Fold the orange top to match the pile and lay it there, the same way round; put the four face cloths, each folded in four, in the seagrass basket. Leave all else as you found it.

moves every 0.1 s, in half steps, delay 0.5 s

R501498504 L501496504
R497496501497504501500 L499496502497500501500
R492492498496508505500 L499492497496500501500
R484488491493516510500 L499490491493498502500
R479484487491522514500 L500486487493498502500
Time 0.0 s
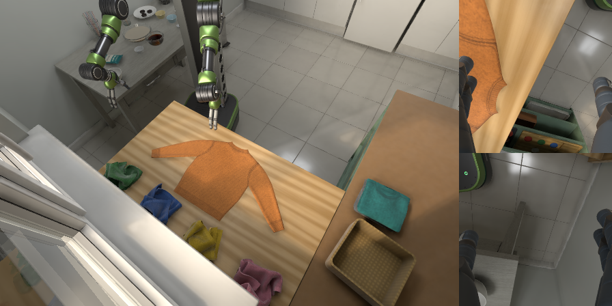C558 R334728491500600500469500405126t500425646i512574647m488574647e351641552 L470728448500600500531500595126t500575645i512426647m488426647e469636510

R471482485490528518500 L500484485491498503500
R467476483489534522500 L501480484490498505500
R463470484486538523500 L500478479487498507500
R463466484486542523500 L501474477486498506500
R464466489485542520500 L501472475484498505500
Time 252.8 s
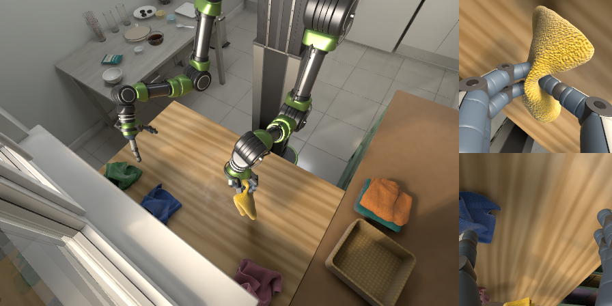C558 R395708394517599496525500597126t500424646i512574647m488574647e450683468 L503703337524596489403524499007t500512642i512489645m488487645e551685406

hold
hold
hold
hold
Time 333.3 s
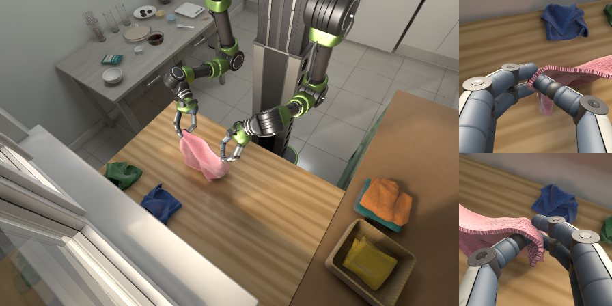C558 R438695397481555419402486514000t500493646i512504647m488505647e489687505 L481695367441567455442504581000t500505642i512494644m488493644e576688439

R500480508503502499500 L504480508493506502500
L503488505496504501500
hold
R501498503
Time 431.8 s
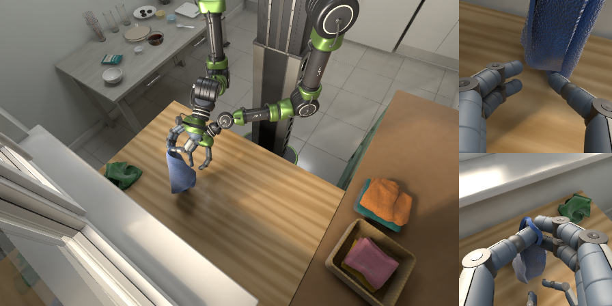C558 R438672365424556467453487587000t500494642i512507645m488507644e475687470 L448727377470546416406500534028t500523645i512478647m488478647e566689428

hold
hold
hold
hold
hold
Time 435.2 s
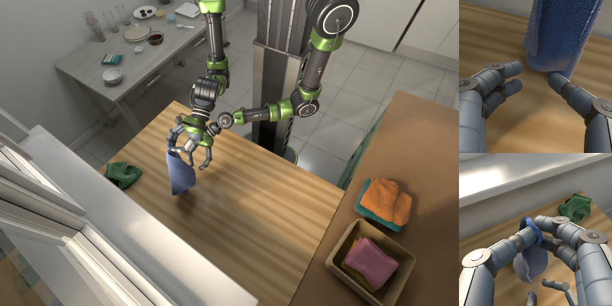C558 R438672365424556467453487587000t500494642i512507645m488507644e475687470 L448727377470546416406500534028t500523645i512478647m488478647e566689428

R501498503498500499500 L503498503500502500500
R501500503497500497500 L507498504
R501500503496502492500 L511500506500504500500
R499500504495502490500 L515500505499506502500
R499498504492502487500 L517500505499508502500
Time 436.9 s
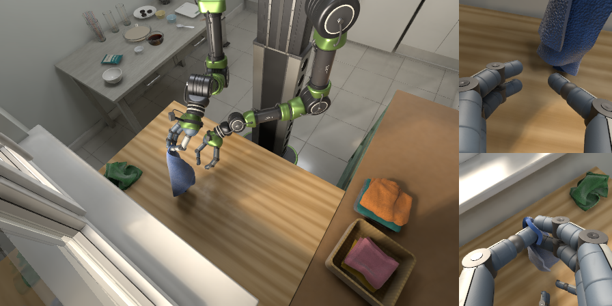C558 R437672366435565462455508589000t500494642i512507645m488507644e474687473 L456728379459546421411500546028t500523645i512478647m488478647e578688430

R498502506488504479500 L526498496497512501500
R498502506488504479500 L526500496498512499500
R498502506488502479500 L526498496498512499500
R499502504488502479500 L527498494500512500500
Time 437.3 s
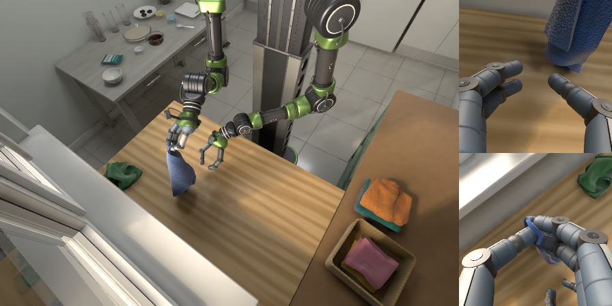C558 R437673366442570458458519589000t500494642i512507645m488507644e473688475 L460728378453546424415500552028t500523645i512478647m488478647e583687432

R498502506488502479500 L527498494500512500500
R498502506488504479500 L525498495499510502500
R498502506487504481500 L523498495499510502500
R498502506487504481500 L520500496500510500500
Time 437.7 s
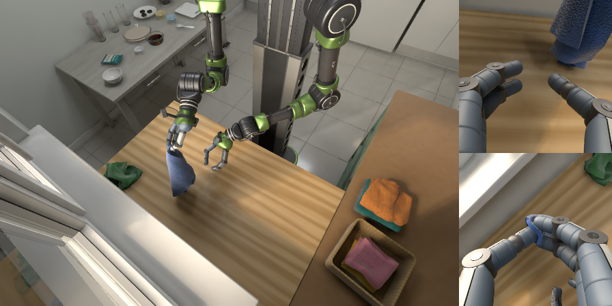C558 R437674367449573454463530588000t500494642i512507645m488507644e473688477 L464728378448545427419500558028t500523645i512478647m488478647e588686435

R498500506487504481500 L518498495500508500500
R498502506488504479500 L515498498500506500500
R498502506488502479500 L513498500500504500500
R498502506488502479500
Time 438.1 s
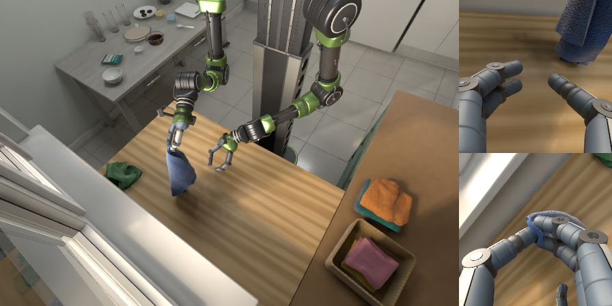C558 R436674367458575449468540586000t500494642i512507645m488507644e473688480 L468728376444545431423500564028t500523645i512478647m488478647e590685439

R496502505487504481500
R498502506487504481500
R498502506487504481500
R498502506488502479500
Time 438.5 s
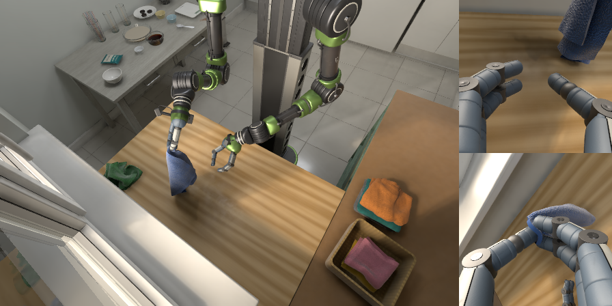C558 R436675368465576445476549583000t500494642i512507645m488507644e473689482 L471728375440545434426500567028t500523645i512478647m488478647e591685442

R498502506490502480500
R498502506489502482500
R500502506490504484500
R501502504492504487500
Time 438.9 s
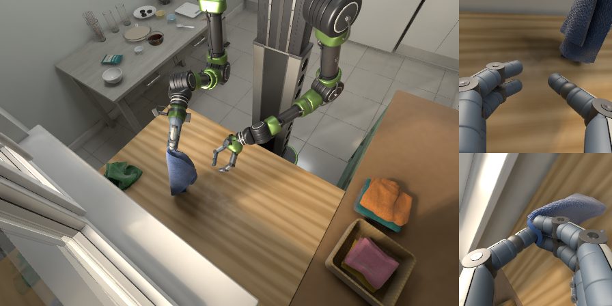C558 R436675368473575440483558580000t500494642i512507645m488507644e474689485 L472728375439545435427500568028t500523645i512478647m488478647e592684443

R501502504493502489500
R501500504493502489500
R499500504494502492500
hold
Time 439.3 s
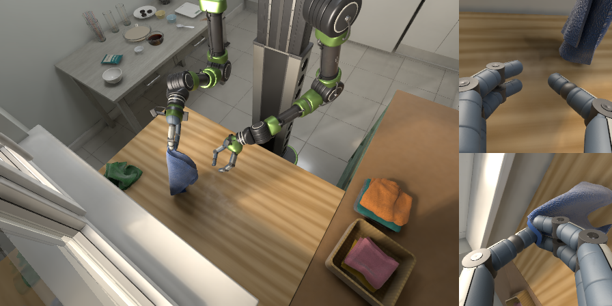C558 R436676369480574435491564576000t500494642i512507644m488507644e474689487 L472728375439545435427500568028t500523645i512478647m488478647e592684443

R501500503499500497500m500489495
hold
hold
hold
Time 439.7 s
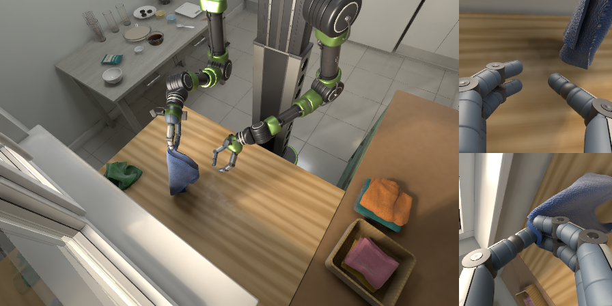C558 R436676369485572432497568573000t500494642i512507644m488507644e475689489 L472728375439545435427500568028t500523645i512478647m488478647e592684443

hold
hold
hold
hold
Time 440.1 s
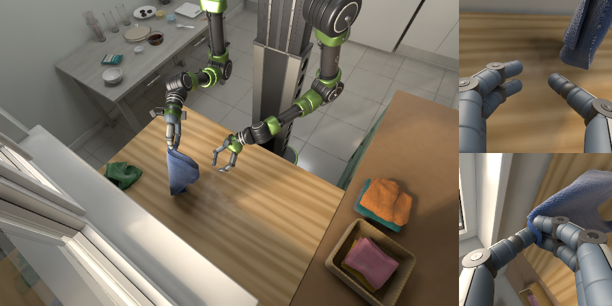C558 R435677369486571431499569572000t500494642i512507644m488507644e475689490 L472728375439545435427500568028t500523645i512478647m488478647e592684443

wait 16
L499500504
L496500507500498500500
L491502510503494499500
L488502513503492499500
L484504516503490497500
L483504520503488497500
L481504519505488497500
L479502519504488499500
L478502516504488499500
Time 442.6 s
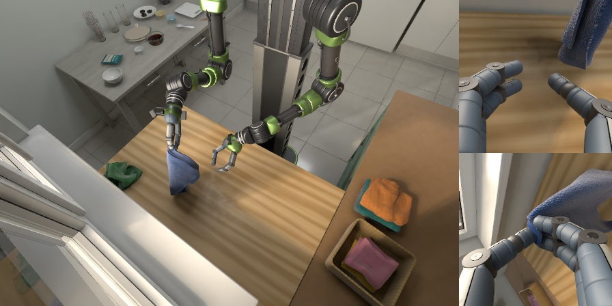C558 R435677369486571431499569572000t500494642i512507644m488507644e475689490 L471728376440546434426500567028t500523645i512478647m488478647e592685442

L478502516505488497500
L478502516505488497500
L478502516505488497500
L479504514505488497500
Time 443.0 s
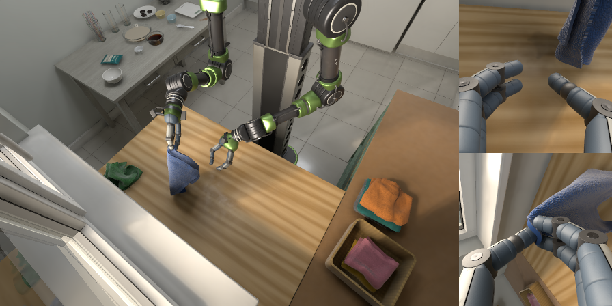C558 R435677369486571431499569572000t500494642i512507644m488507644e475689490 L469729379445548432422500562028t500523645i512478647m488478647e591685438

L479504512505486497500
L477504512505486497500
L477504512505486497500
L478504510505488497500
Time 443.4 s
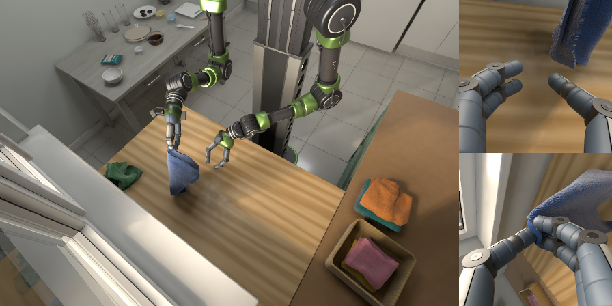C558 R435677369486571431499569572000t500494642i512507644m488507644e475689490 L465730381451551429418499557028t500523645i512478647m488478647e589686435

L478504510505488497500
L479504508504488499500
L479506508505488497500
L477506505505488497500
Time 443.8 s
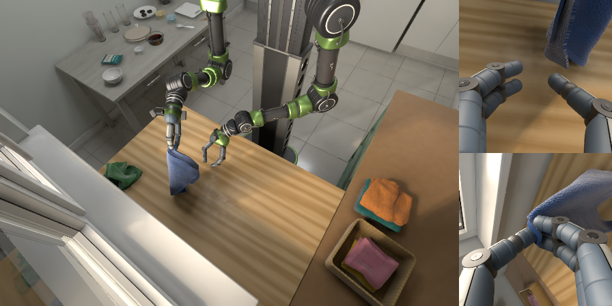C558 R435677369486571431499569572000t500494642i512507644m488507644e475689490 L461730383457553427414499551028t500523645i512478647m488478647e584687432

L476504503505488497500
L476504503505488497500
L477504501503488497500
L479504502503488499500
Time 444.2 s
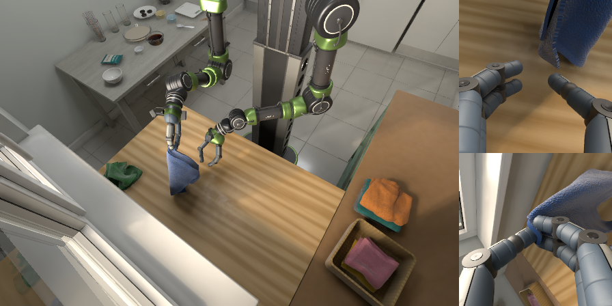C558 R435677369486571431499569572000t500494642i512507644m488507644e475689490 L458731384463556426410499544028t500523645i512478647m488478647e579688430

L481504500503488499500
L483504501504490499500
L487504500
L492502498503496499500
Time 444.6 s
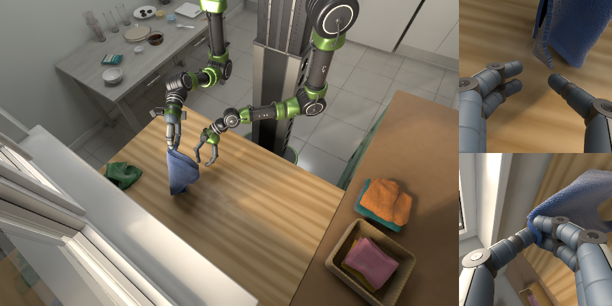C558 R435677369486571431499569572000t500494642i512507644m488507644e475689490 L454733385469559425407499538028t500523645i512478647m488478647e573689429

R502498501 L497502495
L497500491
L498500487
L498500487
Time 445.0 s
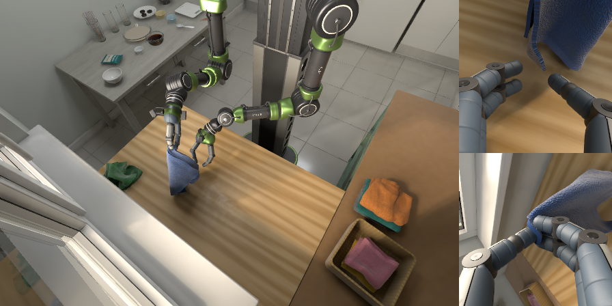C558 R435677369486571431499569572000t500494642i512507644m488507644e475689490 L450733385475560424405500531028t500523645i512478647m488478647e567689428

L498500487
L499502489
L500500487
L500500487
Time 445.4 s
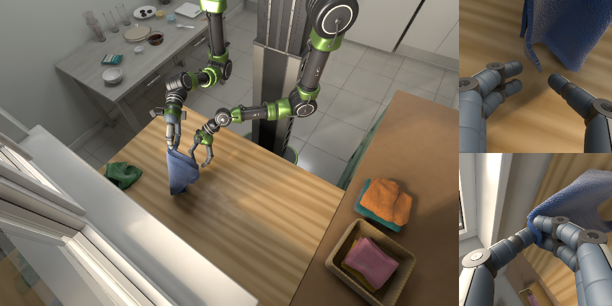C558 R435677369486571431499569572000t500494642i512507644m488507644e475689490 L449734384477561425405500530028t500523645i512478647m488478647e564689428

L500500487
L501500490
L503500490
L506500489
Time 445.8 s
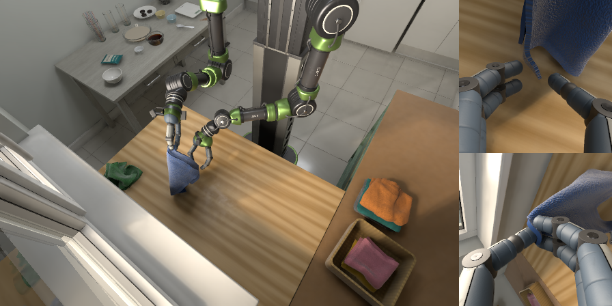C558 R435677369486571431499569572000t500494642i512507644m488507644e475689490 L448734381477561425405500530028t500523645i512478647m488478647e563689428

L508500488
L510500488
L512500489
L511498491
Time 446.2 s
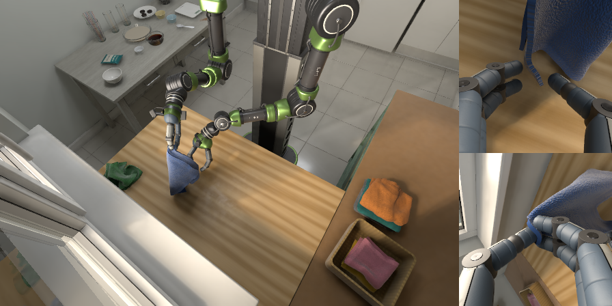C558 R435677369486571431499569572000t500494642i512507644m488507644e475689490 L448735379477561425405500530028t500523645i512478647m488478647e563689428

L509498492
L506498495
hold
hold
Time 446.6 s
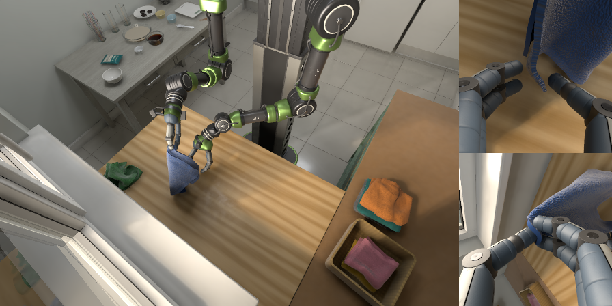C558 R435677369486571431499569572000t500494642i512507644m488507644e475689490 L449735377477561425405500530028t500523645i512478647m488478647e563689428

hold
Lt500498500i500503499m500502499
L499500504t500494498i500506498m500506498
Lt500499500i500502500m500502500
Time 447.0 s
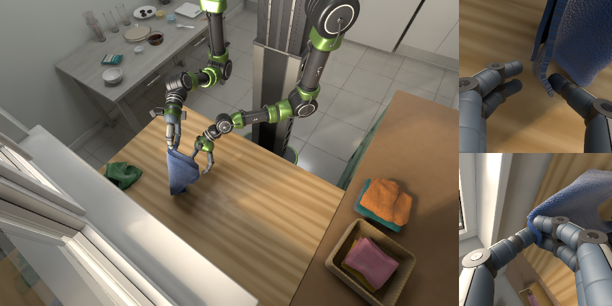C558 R435677369486571431499569572000t500494642i512507644m488507644e475689490 L450735376477561425405500530028t500523645i512478647m488478647e565689428

L496500505t500494498i500505499m500506499
L496498505t500499501i500501501m500501501
L496498505t500497501i500504500m500504500
L496498505i500504501m500504501
L496500505t500497500i500504500
Lt500496500i500505500m500505500
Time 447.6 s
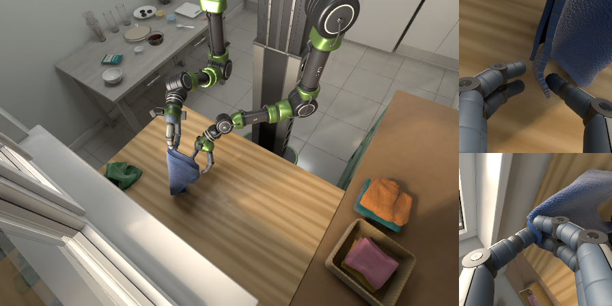C558 R435677369486571431499569572000t500494642i512507644m488507644e475689490 L450735376477561424405500530021t500519644i512481646m488481646e564689428

L497498503t500495500
L499498504t500497499i500503499m500504499
Lt500489495i500510496m500510496
Lt500482490i500516493m500516493
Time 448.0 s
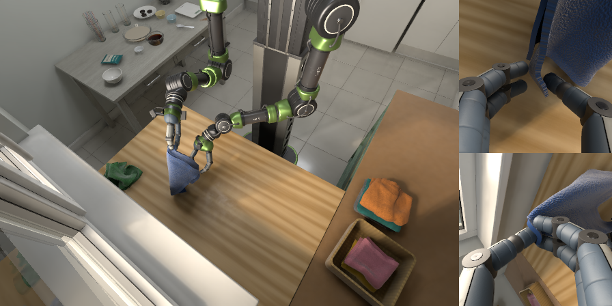C558 R435677369486571431499569572000t500494642i512507644m488507644e475689490 L449735376477561425405500530015t500517645i512484646m488485646e564689428

Lt500482490i500515493m500515493
Lt500485492
Li500512495
Lt500486493
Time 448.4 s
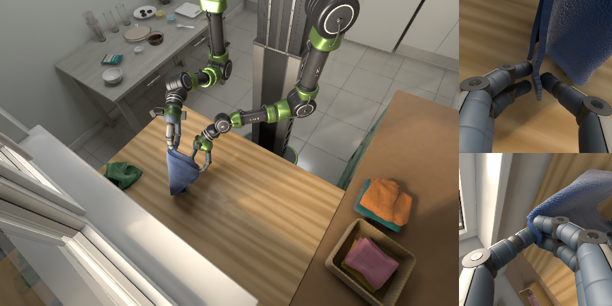C558 R435677369486571431499569572000t500494642i512507644m488507644e475689490 L449735377477561425405500530006t500512645i512489646m488489646e563689428

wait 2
R501498504 L504498499500502500500
R500500506499500497500 L509498499500504500500
R500500508499500496500 L513496498498506499500
R501502511500500494500 L515494498498508499500
R501502511 L518492497498508499500
R500504513502498494500 L522492496498510499500
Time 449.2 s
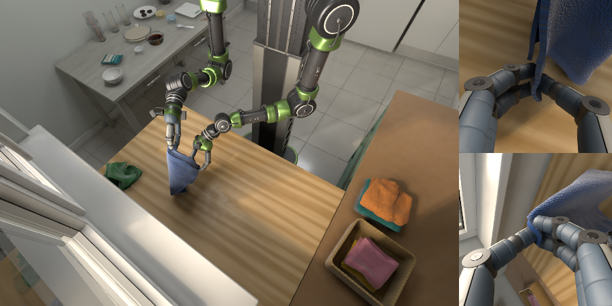C558 R435677369486571431499569572000t500494642i512507644m488507644e475689490 L449735377477561425405500530000t500507642i512494644m488495644e563689428

R500504515502498492500 L525490495498512499500
R499504516501498490500 L526488496498514499500
R498504518501500490500 L529486494498514499500
R500504521501500490500 L531484495499514497500
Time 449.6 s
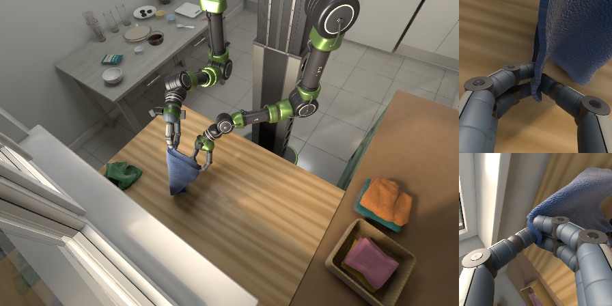C558 R435677370488571431501569572000t500494642i512507644m488507644e475689490 L450734376474561425406501533000t500507642i512494644m488495644e565689428

R500504521501500490500 L531482495497514497500
R497504522501500490500 L531480495497516497500
R498504520501498490500 L531480495496516499500
R497504522501498490500 L532480493498516499500
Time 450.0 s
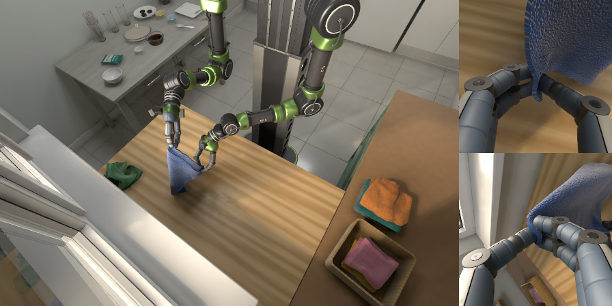C558 R435678372492573432503569573000t500494642i512507644m488507644e476689491 L454733376469561427408501540000t500507642i512494644m488495644e570689429

R500504521501498490500 L532480493498514499500
R499504523501500490500 L530476493498514499500
R499504523501500490500 L529476494499516497500
R499504523501500490500 L530474493497516497500
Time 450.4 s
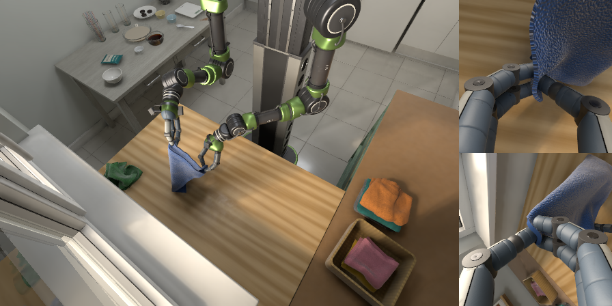C558 R434679376496573432507568573000t500494642i512506644m488507644e477689493 L459730375464560429412503547000t500507642i512494644m488495644e576688431

R499504523501498490500 L532474493497516497500
R499504523501498490500 L532470493496516499500
R499504525501498490500 L532468493498516499500
R499504525501500490500 L532466493498516499500
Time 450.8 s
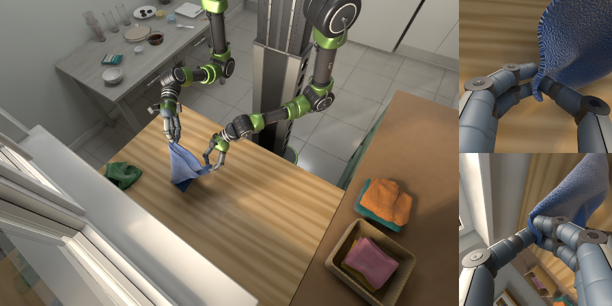C558 R434680379501574432511567573000t500494642i512506644m488507644e478689494 L464727373458560431416504555000t500507642i512494644m488495644e581688434

R499504525501500490500 L532462491498514499500
R499504525501500490500 L532462491499514497500
R500504525501498490500 L532460493497514497500
R500504525501498490500 L530460493497516497500
